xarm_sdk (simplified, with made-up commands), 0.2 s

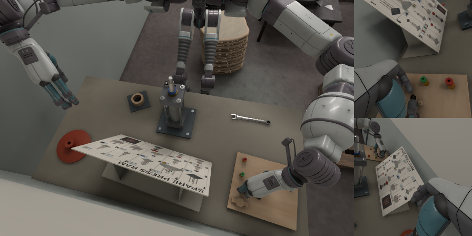R 718 -353 304, 0 0 -100, 80 60 0, 87, tips 21 4 153, 34 111 155, 10 111 155. L 882 312 13, 1 1 -100, -53 85 0, 9, tips 24 -38 133, 26 -79 135, 9 -54 93. Base. Camera 999 88 789, -42 -13 -90, -16 98 -6
right.set_servo_cartesian([718.1, -353.4, 304.3, -179.9, 0.2, 127.2])
right.set_gripper_position(621)
right.move_thumb(21.5, 4.2, 153.3)
right.move_index(33.9, 111.4, 154.6)
right.move_middle(9.6, 111.5, 154.6)
left.set_servo_cartesian([882.2, 312.1, 13.5, 179.9, 0.6, -148.2])
left.set_gripper_position(61)
left.move_thumb(23.9, -37.7, 133.3)
left.move_index(26.3, -78.9, 135.1)
left.move_middle(8.8, -54.3, 92.7)
base.move(0.0, 0.0, 0.0)

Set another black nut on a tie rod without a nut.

right.set_servo_cartesian([718.1, -353.3, 304.2, -179.9, 0.2, 127.2])
right.set_gripper_position(619)
right.move_thumb(21.5, 4.5, 153.3)
right.move_index(33.9, 111.8, 154.5)
right.move_middle(9.5, 112.0, 154.6)
left.set_gripper_position(35)
left.move_thumb(23.9, -41.7, 133.3)
left.move_index(26.3, -75.9, 135.1)
left.move_middle(8.8, -54.3, 92.8)
